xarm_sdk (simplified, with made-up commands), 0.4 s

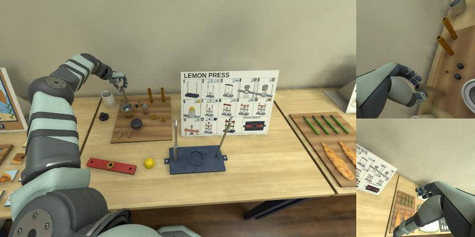R 520 -212 1375, 0 0 -100, 100 0 0, 81, tips 13 -10 103, 18 89 104, 3 90 105, -11 90 102. L 579 590 969, -1 1 -100, -100 0 1, 24, tips 13 -21 104, 20 -58 105, 5 -59 105, -8 -34 55. Base. Head 26 49. Camera 124 37 1479, 58 29 -76, 44 -90 0
right.set_servo_cartesian([519.9, -212.5, 1375.2, -179.8, 0.1, 90.0])
right.set_gripper_position(850)
right.move_thumb(12.5, -10.3, 103.3)
right.move_index(17.8, 89.0, 104.3)
right.move_middle(3.3, 89.6, 105.3)
right.move_ring(-10.6, 89.9, 102.2)
left.set_servo_cartesian([578.8, 589.7, 968.6, 179.5, 0.6, -90.1])
left.set_gripper_position(256)
left.move_thumb(12.7, -21.5, 104.0)
left.move_index(19.7, -58.0, 105.1)
left.move_middle(5.1, -58.6, 104.9)
left.move_ring(-8.4, -33.9, 54.8)
base.move(0.0, 0.0, 0.0)
head.move(26.3, 49.1)

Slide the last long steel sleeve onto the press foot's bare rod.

right.set_servo_cartesian([519.6, -212.8, 1375.1, -179.9, 0.0, 90.0])
left.set_servo_cartesian([578.7, 589.8, 963.7, 179.6, 0.6, -90.1])
left.set_gripper_position(233)
left.move_thumb(12.7, -21.2, 105.2)
left.move_index(19.7, -54.2, 105.3)
left.move_middle(5.1, -57.2, 105.2)
left.move_ring(-8.4, -34.4, 55.1)
base.move(0.1, 0.0, 0.0)
head.move(26.2, 49.0)
